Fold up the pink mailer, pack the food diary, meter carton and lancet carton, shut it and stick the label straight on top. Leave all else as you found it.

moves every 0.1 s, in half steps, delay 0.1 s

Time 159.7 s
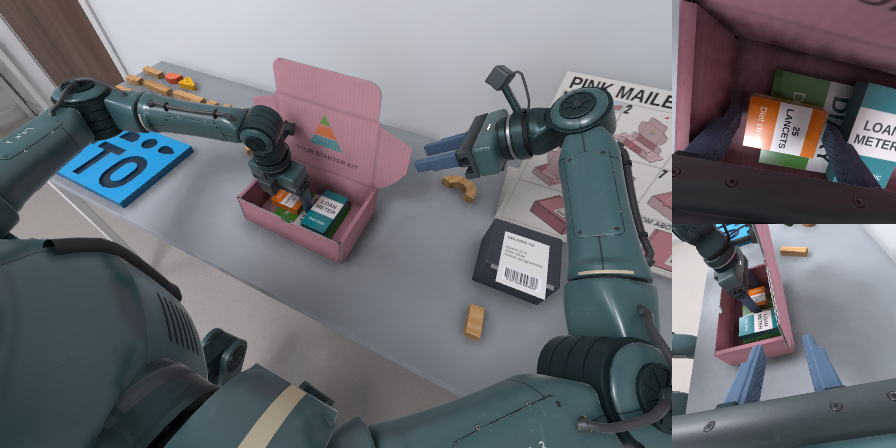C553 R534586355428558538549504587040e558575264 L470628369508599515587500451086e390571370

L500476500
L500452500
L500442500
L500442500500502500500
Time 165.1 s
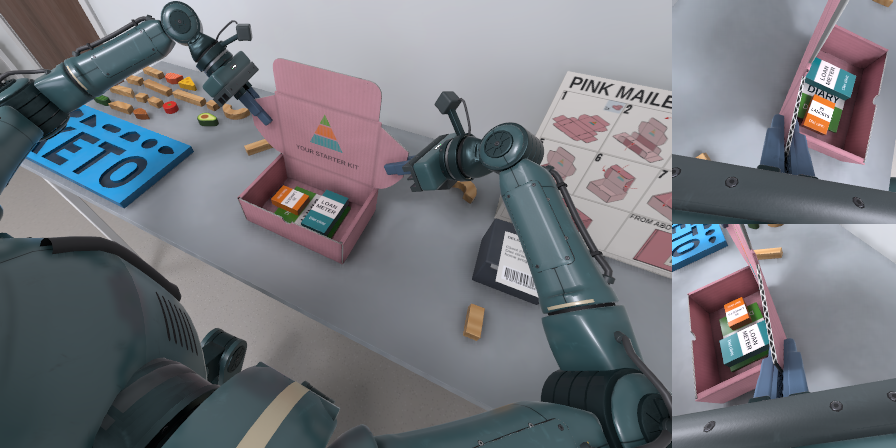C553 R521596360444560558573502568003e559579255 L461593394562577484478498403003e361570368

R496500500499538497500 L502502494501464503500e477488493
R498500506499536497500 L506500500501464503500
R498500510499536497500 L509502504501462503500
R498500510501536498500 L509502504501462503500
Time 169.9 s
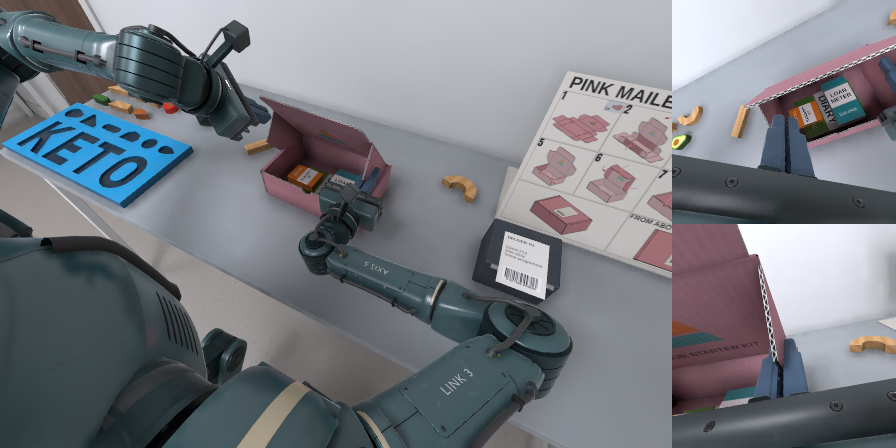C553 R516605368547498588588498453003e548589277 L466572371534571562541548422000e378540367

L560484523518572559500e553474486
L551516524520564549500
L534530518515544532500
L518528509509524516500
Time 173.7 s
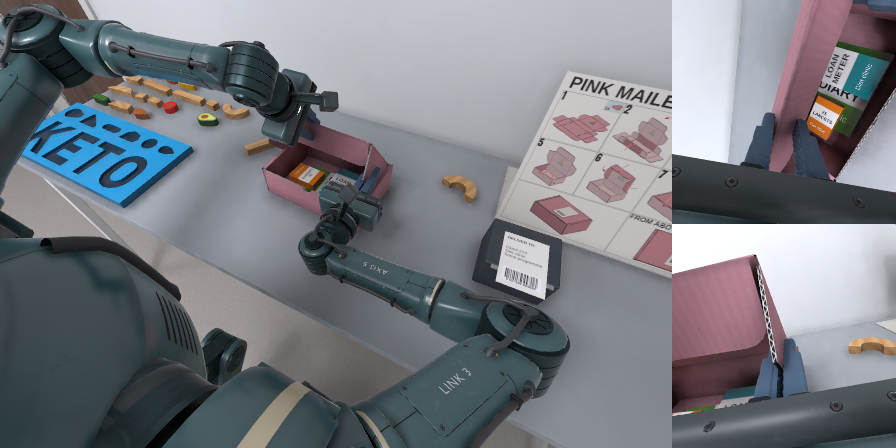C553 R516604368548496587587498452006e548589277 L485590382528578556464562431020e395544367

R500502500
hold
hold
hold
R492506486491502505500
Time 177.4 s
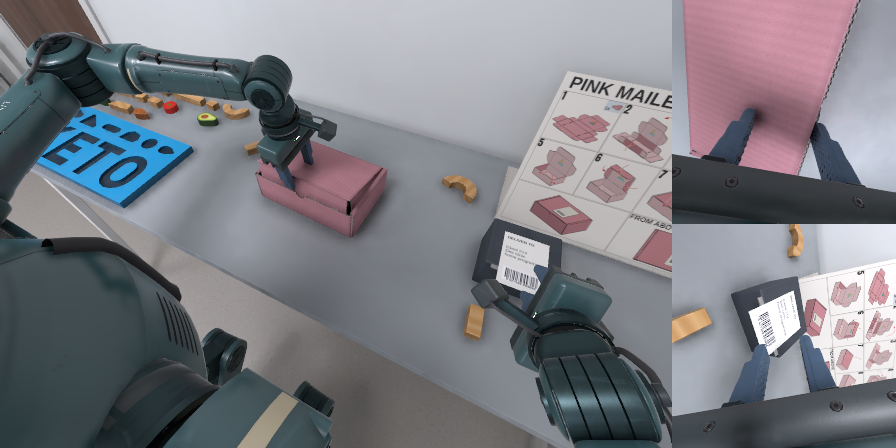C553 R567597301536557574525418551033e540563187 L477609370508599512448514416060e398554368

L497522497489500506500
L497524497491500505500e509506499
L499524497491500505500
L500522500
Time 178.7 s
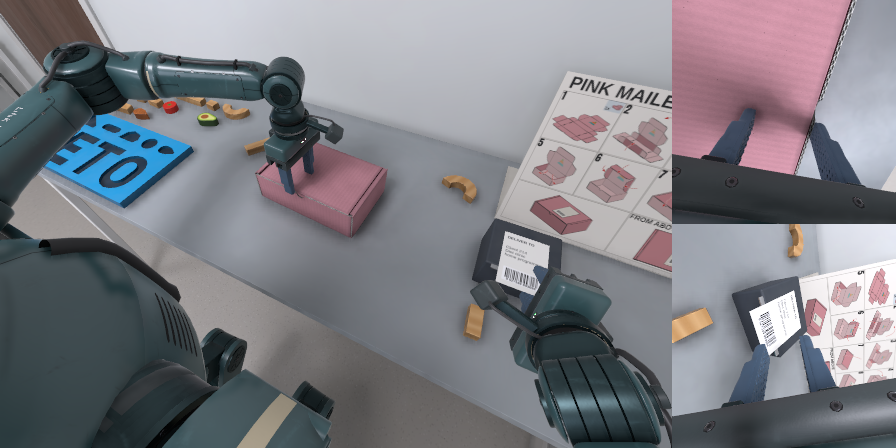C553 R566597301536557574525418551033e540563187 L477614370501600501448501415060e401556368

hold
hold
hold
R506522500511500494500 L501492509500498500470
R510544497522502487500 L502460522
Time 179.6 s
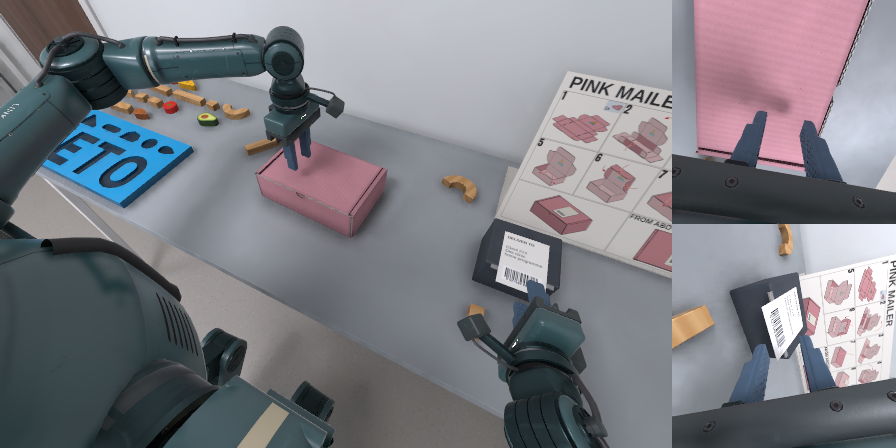C553 R569608301541536584516407532033e534577183 L477604381500600500449500414030e403553367

R513526533514498491500e509556525 L503480548
R516512536 L502488533500500500500
R512504529 L500494517
R509502516
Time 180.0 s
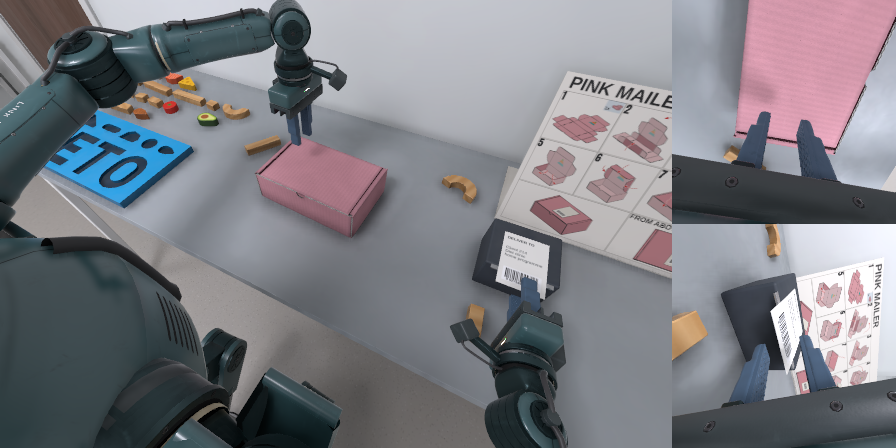C553 R572613307542526587511403523033e537584187 L478600390500600499449499414030e407552366

R504502506 L500500500
R501502503
hold
R500500500500500500467
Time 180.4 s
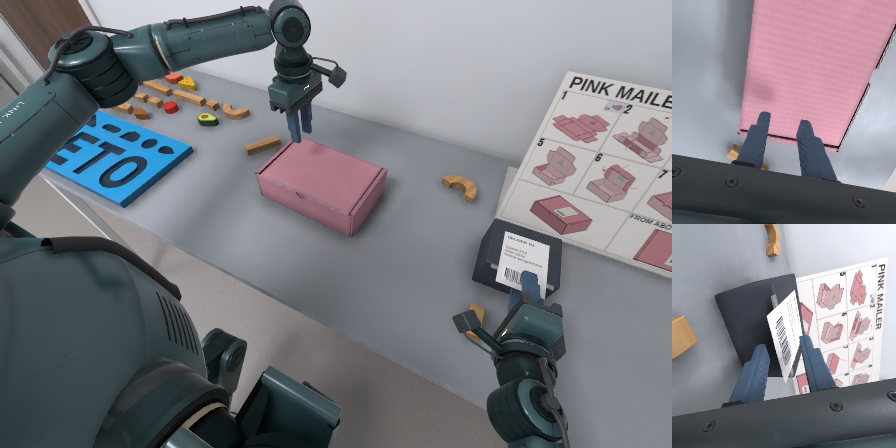C553 R573613309542526587511403524033e539584189 L477600391500600499449499414030e407552366

hold
hold
hold
hold
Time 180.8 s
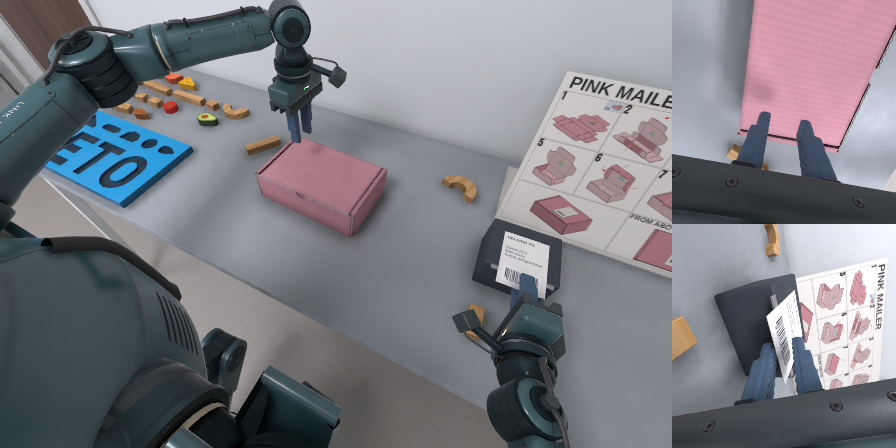C553 R573613309542526587511403524014e539584189 L477600391500600499449499414030e407552366

hold
hold
hold
R497488492
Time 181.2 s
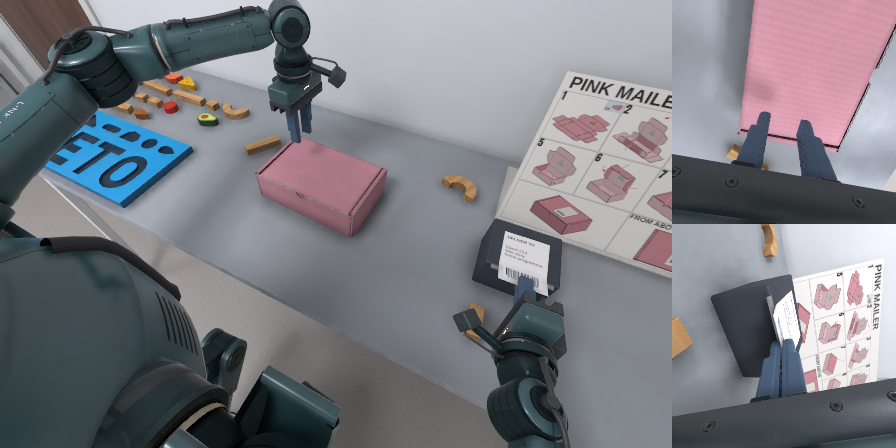C553 R573612310543525587511403523000e539584189 L477600391500600499449499414030e407552366

R493470484
R488456480
R488456480
R488458480
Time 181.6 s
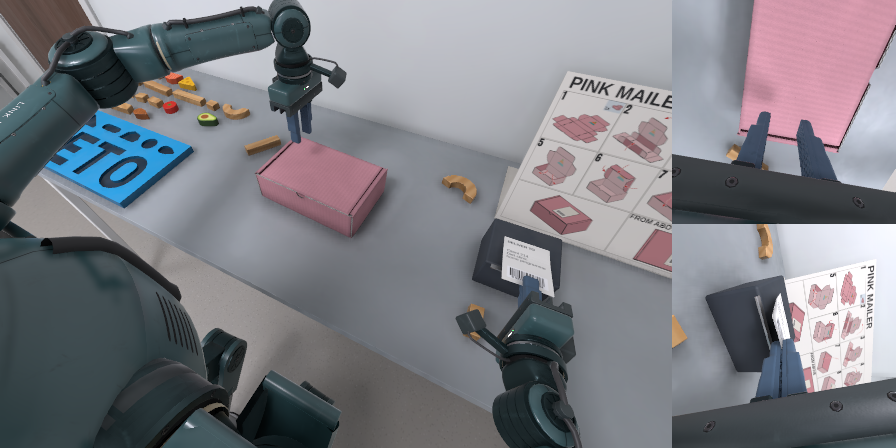C553 R571605306542526587511403524000e537577185 L477600391500600499449499414030e407552366

R484460485
R464474516502502501500
R440488549
R428492568500502500500e570486573
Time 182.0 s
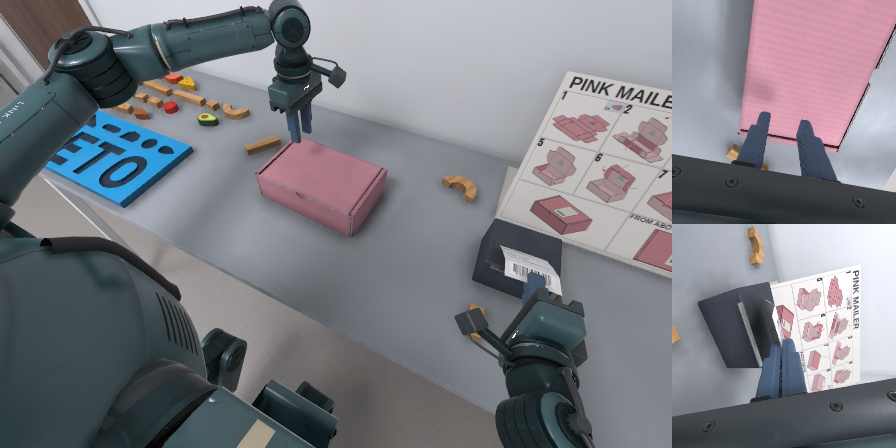C553 R565599307543526586511403523000e539575187 L477600391500600499449499414030e407552366

R431494565e578460593
R455496543501502498500
R485498518
hold
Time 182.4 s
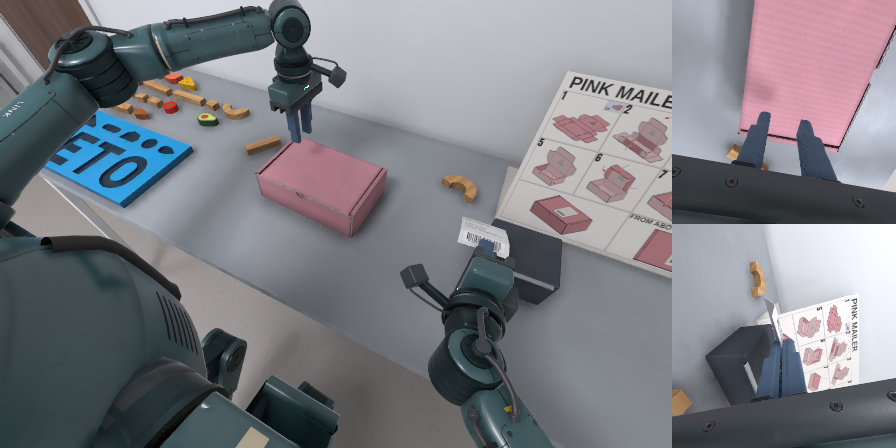C553 R553598318544526586511403523000e551569201 L477600391500600499449499414030e407552366

hold
hold
hold
hold
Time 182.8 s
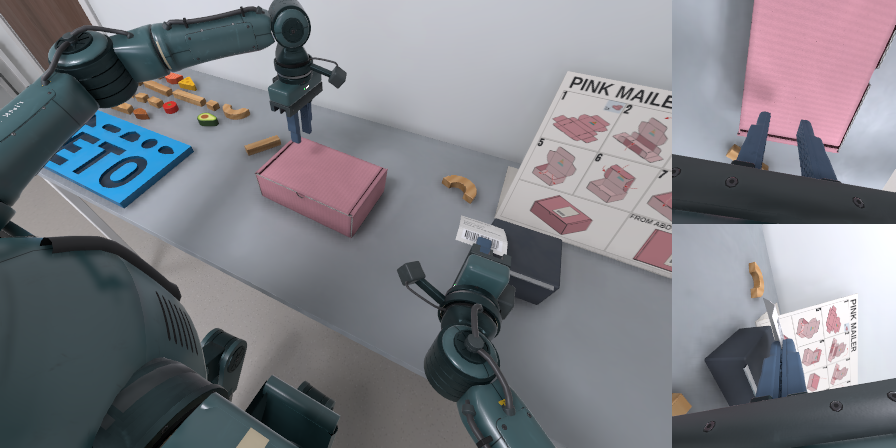C553 R553598318544526586511403523000e551569201 L477600391500600499449499414030e407552366

R501500498
hold
hold
hold
R488498542
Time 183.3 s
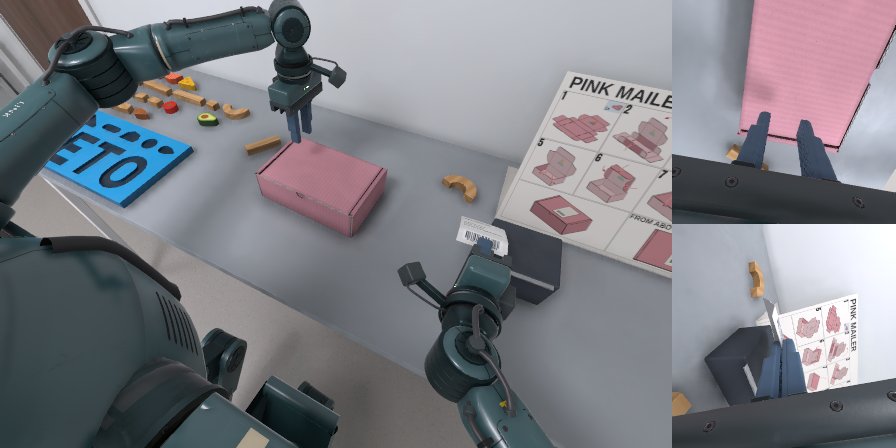C553 R553597318544526586511403523000e550569201 L477600391500600499449499414030e407552366

R475498585500502500500
R462498601500504500500e558458660
R450496594e534470655
R436498580502502501500e515474648
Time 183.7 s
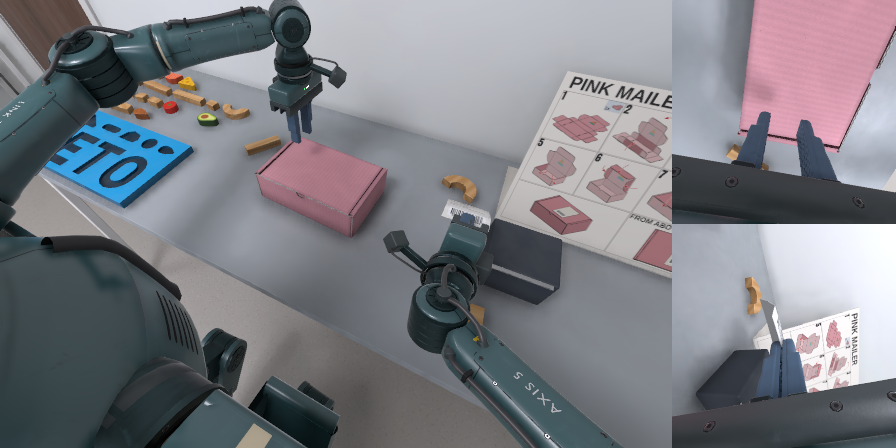C553 R547597335546526585512404523000e561561232 L477600391500600499449499414030e407552366

R423496571502502501500
R414496561500502500500
R410498555500502500500e472496633
R407500552500502500500e460498628
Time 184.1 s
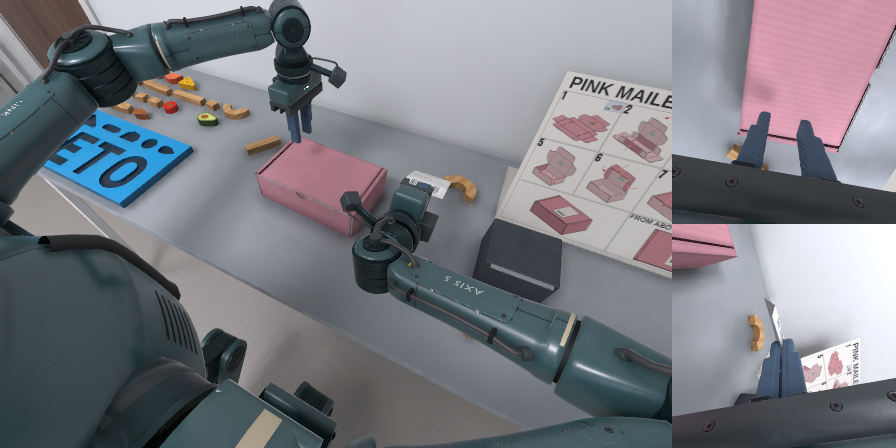C553 R533597349547526584513403523000e560559255 L477600391500600499449499414030e407552366

R405500551500502500500e450502622
R406502549500502500500e440506614
R405504546502502501500e433506605
R405504545502502501500e423504597
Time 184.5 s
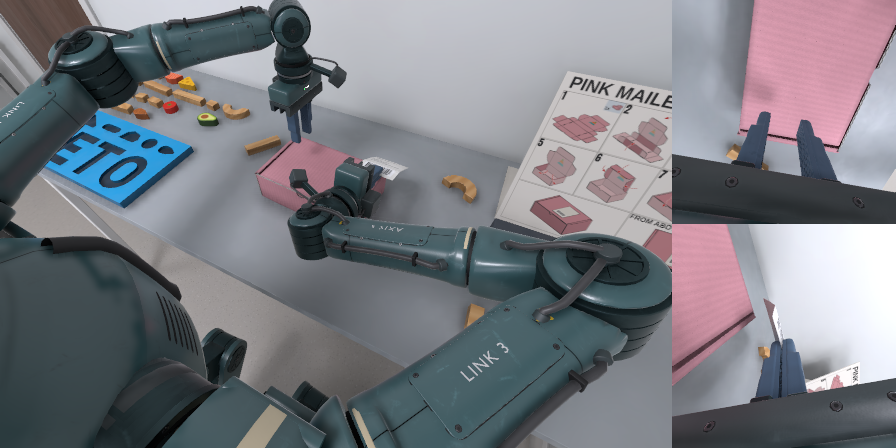C553 R513597360549526583513404523000e549559283 L477600391500600499449499414030e407552366

R406504543500502500500e419504586
R414504539500502500500e423510571
R427504534e435514552
R445502526e449510536 Le500498500
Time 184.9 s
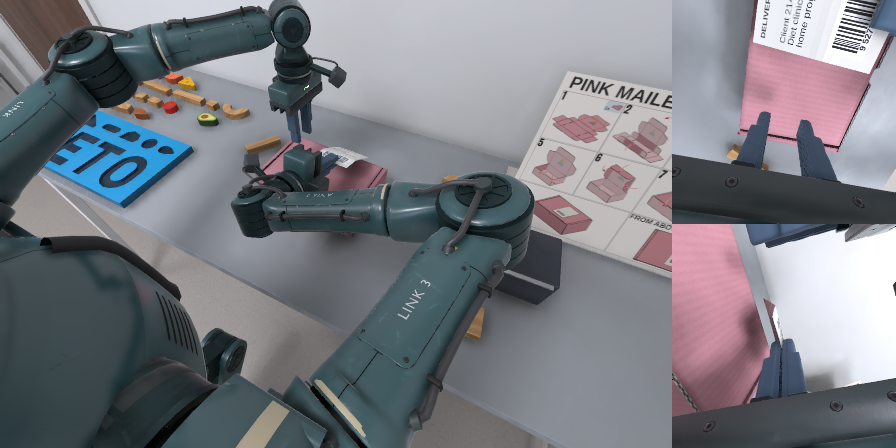C553 R491598370550526582514403522000e529561304 L477600391500600499449499414030e407552366

R463500518500500500500
R480500507
R493502502500500500500
hold
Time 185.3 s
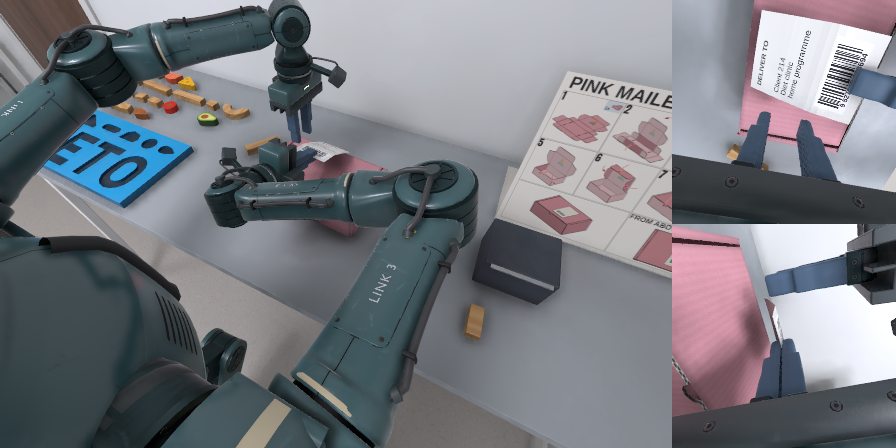C553 R484599373551526582514403522000e524562308 L477600391500600499449499414030e407552366

R502500501
R502502501
R503514499
R501528496500498500500 L503500499
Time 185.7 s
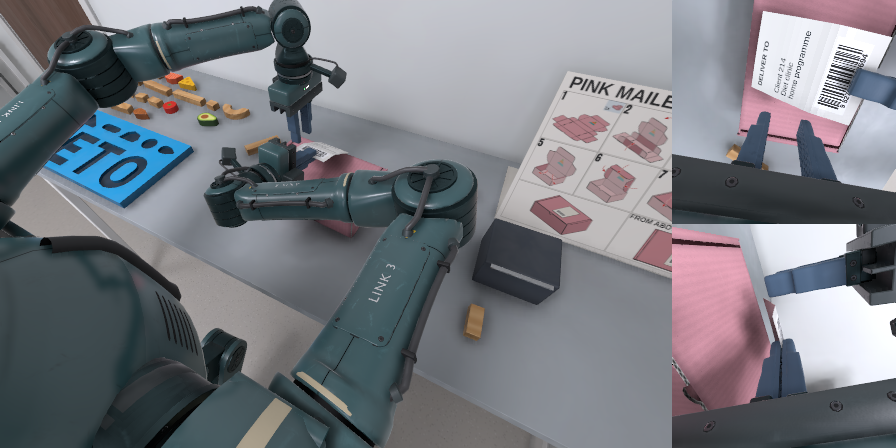C553 R484599373551526582514403522000e524563308 L477600391500600499449499414030e407552366

R498532493497498503500 L517502489
R495532490494500504500 L534506479
R494528489491500505500 L541508473
R492528488489500506500 L540510475
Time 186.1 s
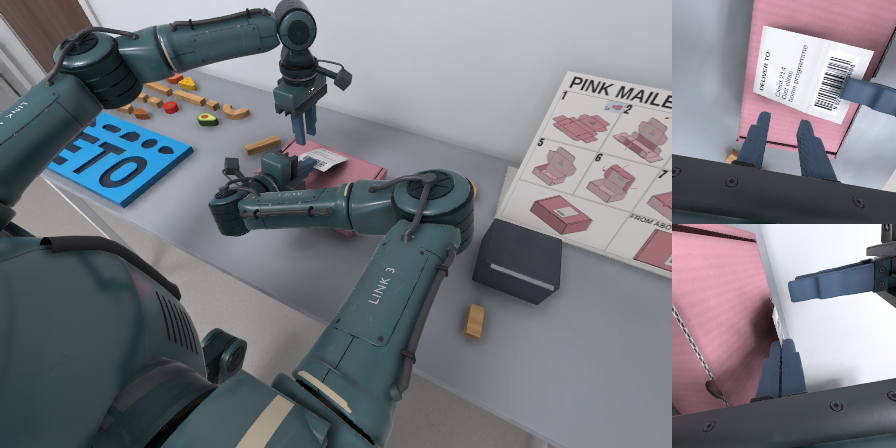C553 R483606372550530582516404525000e524567307 L482601388500600499449499414030e412552364

R494524489488500508500 L535516477
R495524491488500508500 L530526479
R498518495490500505500 L524534483
R499508497495500502500 L516540487
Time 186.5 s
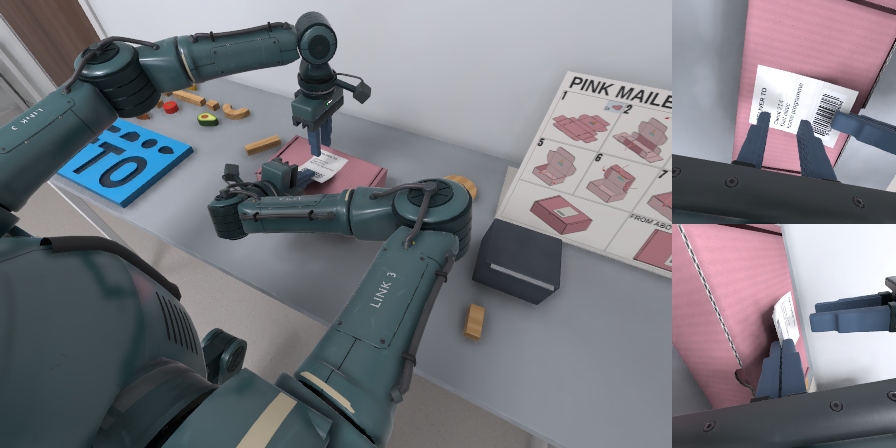C553 R482611370548538579521408532000e525569307 L489605383500600499449499414030e417554362

R499502497497500501500 L507538492497502501500
L501532496495502502500
R500500500 L500524500497500503500e510506495
Re497496501 L500518500
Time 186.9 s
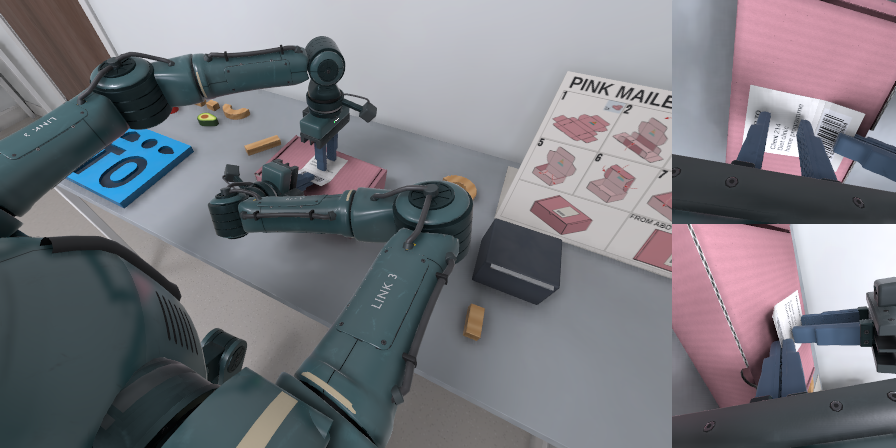C553 R482612369547541578522409535000e525570307 L491613381498600497448496415029e420559361

L500516500
R500500500500500500512 L498516499500500500500
R500496500 L498516499510500495500
R498494499 L500516500517500489500
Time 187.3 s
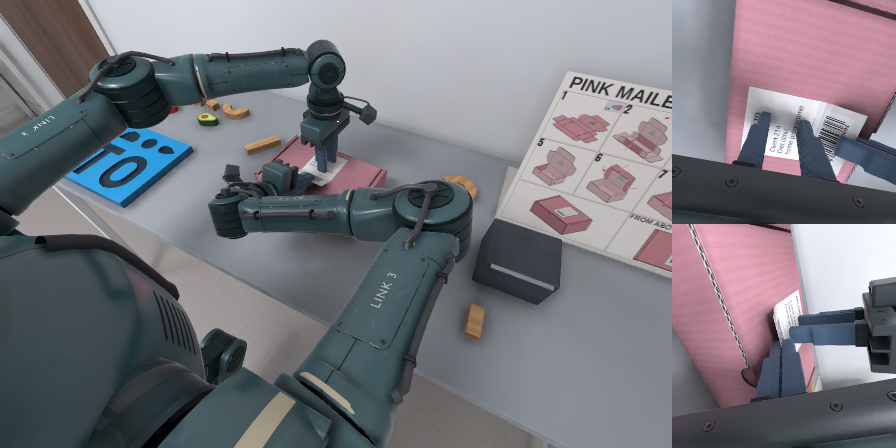C553 R482612369547541578522409535008e525569307 L491613381499600499448499414029e418557362

L498512499512500492500
R499498497
R492492486
R485484473
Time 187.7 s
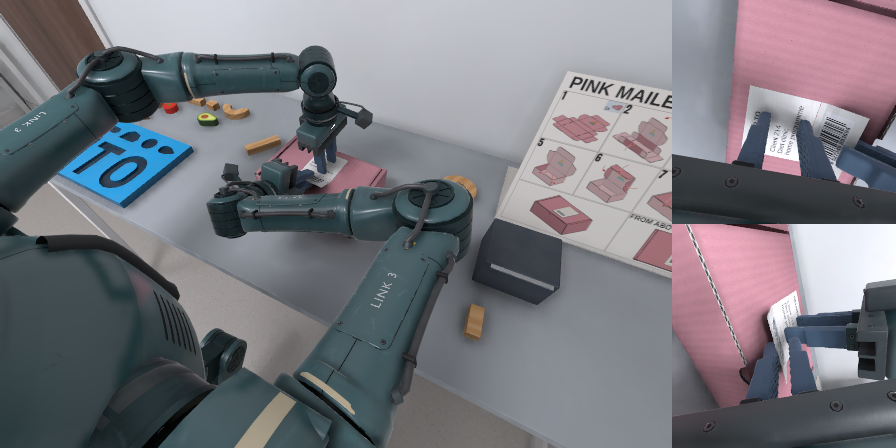C553 R482611369547541578522409535012e525569307 L491613381504600506448508415029e415557363

R483482466495500502500
R491482462489500506528 L499510497
R526470456478500513500e545474473 L496496494497500503500
R562460451469502520540e578464443 L492478486493500506500e501502498
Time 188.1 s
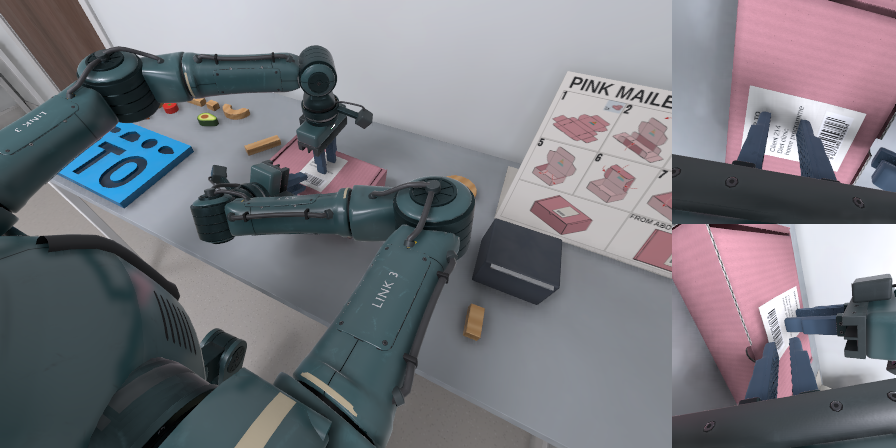C553 R479607360545548575525412540023e529566305 L491613381504600506448507415029e415557363

R579460452471508525533e587474427 L483472472491500505500e492486503
R584468456478514528500e580486422 L476486458491500505500e478482506
R583476457480518529500e571494418 L478510468494500504500
R583476457479518531500e563494415 L489524483497500503500e495500502
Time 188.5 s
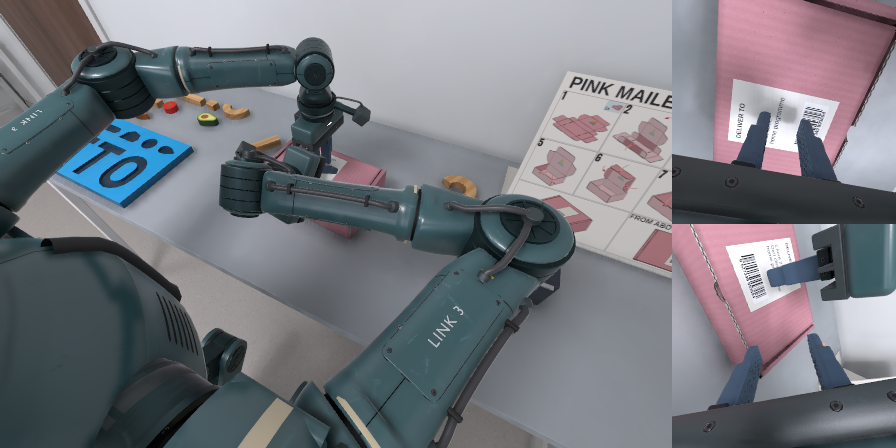C553 R494599351540567563541426553054e543562292 L487610375500600500448500414030e413555364

R586478456478520530500e554492412 L494528493500500500500e491518505
R586476456478520530500 L499520497506500496500e487514506
R581474457480518529500 L500512500511500494500e487502506
R576478459481516527500 L500512500511500494500
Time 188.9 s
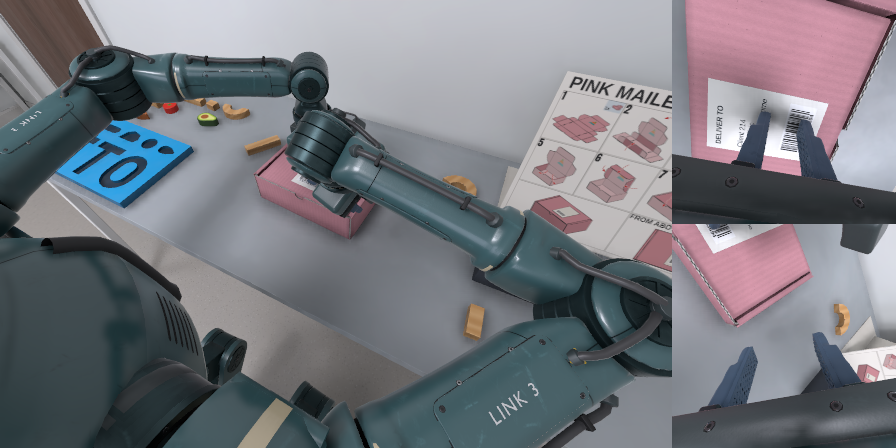C553 R512593342530584546564447556060e555561273 L486614373501600501448502414029e410557365

R548486476489510517500 L500512500506500496500
R516496493495504507500 L500514500503500499500
hold
hold
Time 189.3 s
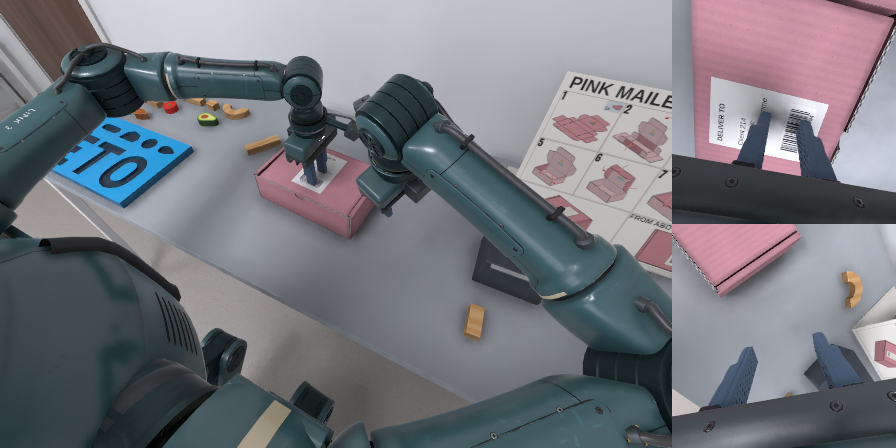C553 R523590336521591536574461555060e559560262 L486614373505600507448508415029e408556366

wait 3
R501502503
hold
R501502503
hold
hold
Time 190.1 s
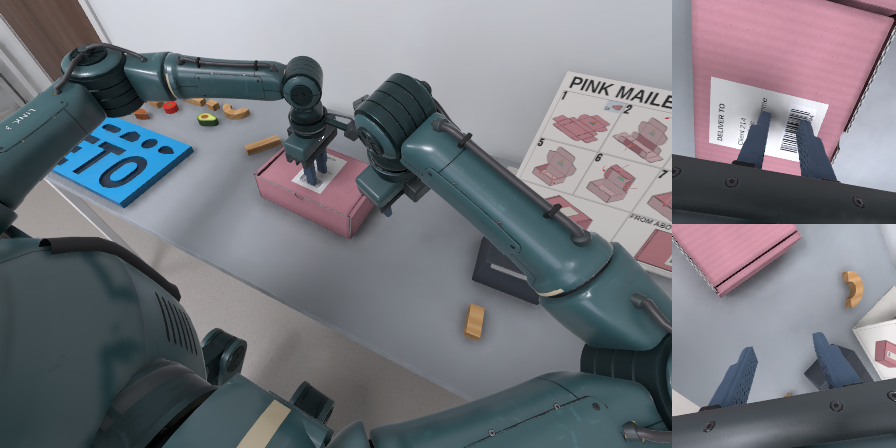C553 R523590336521591536574461555060e559561263 L486614373504600507448508415029e408556366

L492474499503494497500
L480436501506488496531
L457426511507484494500
L430448520505484493500e422466512
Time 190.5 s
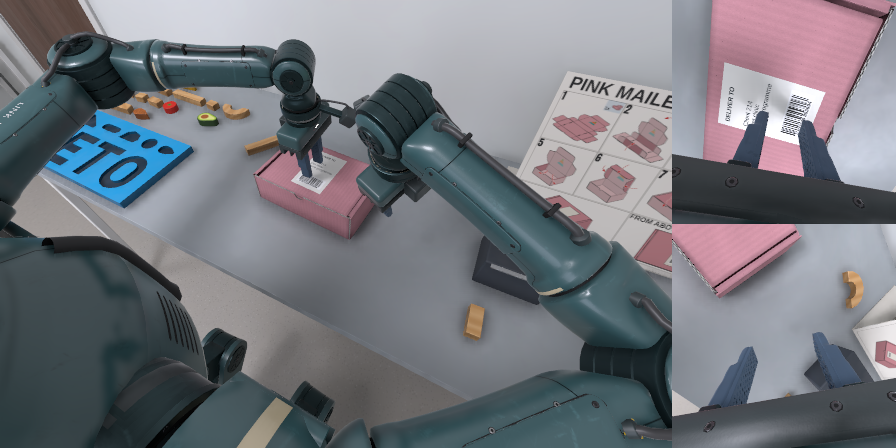C553 R523590336521591536574461555060e559561263 L481603374506599510455512411043e402551367

L416466529505486493500
L411474530505486493500
L411478530504486495500
L411478530504486495500
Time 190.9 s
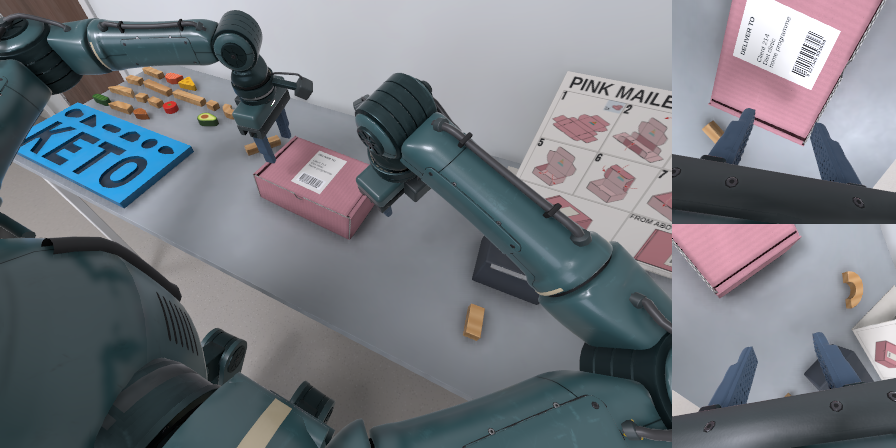C553 R523590336521591536574461555060e559561263 L462597380510598515466518408060e381548369

L411478530504486495500
L411478530504486495500e411496485
L421480527504486495500e424494481
L433482523504488495500
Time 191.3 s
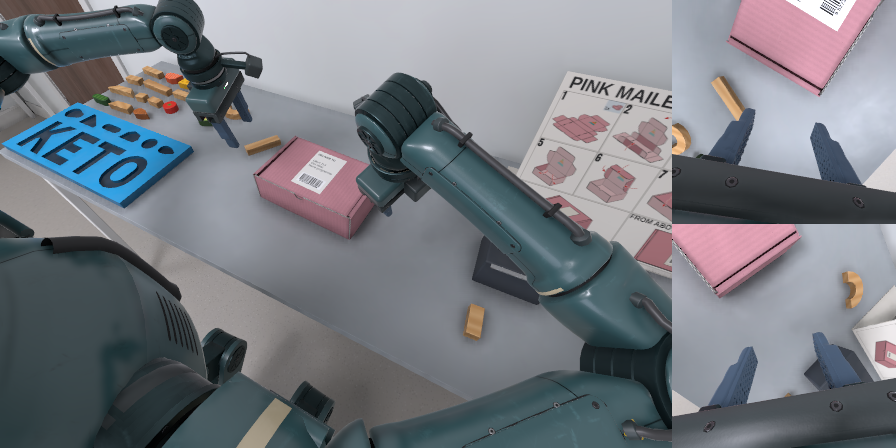C553 R523590336521591536574461555060e559561263 L443592387513597520477522405060e361547366

L448488518503492497500
L465492512503494499500
L483496506
hold
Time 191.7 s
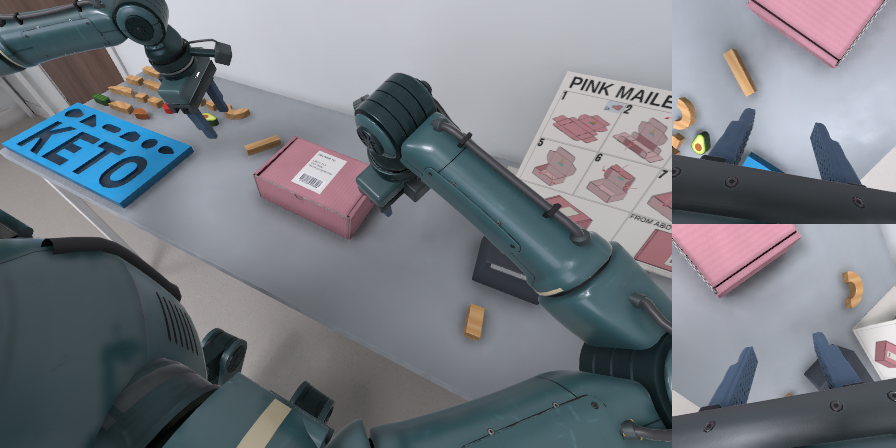C553 R523590336521591536574461555060e559561263 L435590390514597522482524405060e354548363

hold
hold
hold
hold
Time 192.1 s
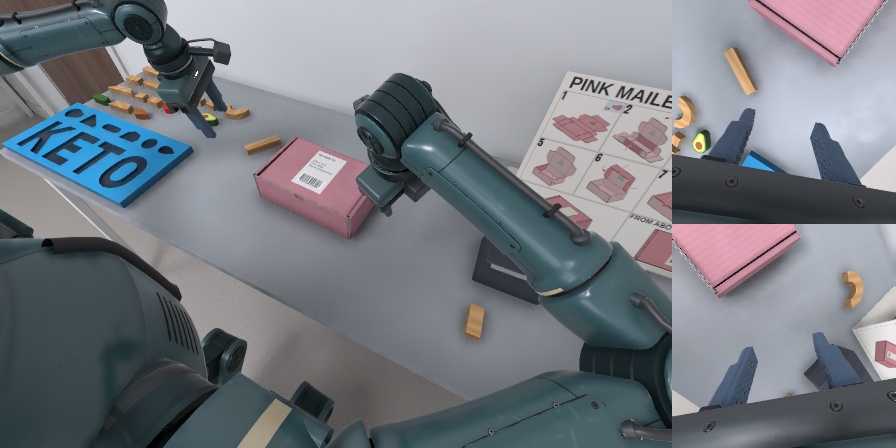C553 R523590336521591536574461555060e559561263 L435590390514597522482524405060e354548363

hold
hold
hold
hold
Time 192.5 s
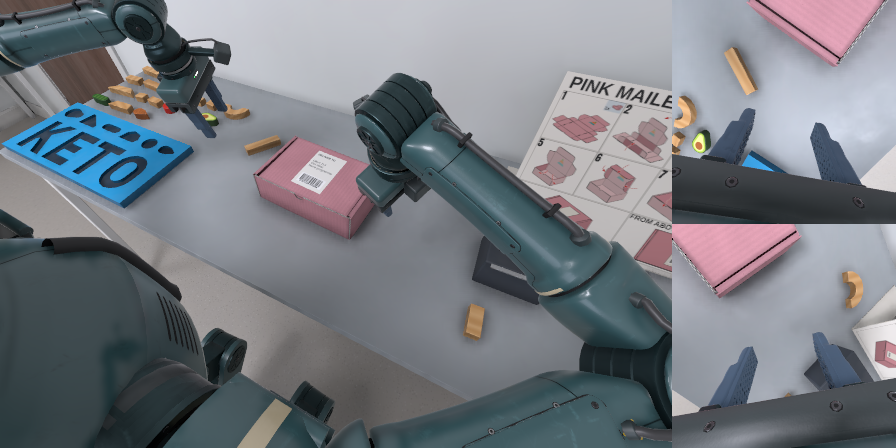C553 R523590336521591536574461555060e559561263 L435590390513597522482524405060e354548363

done
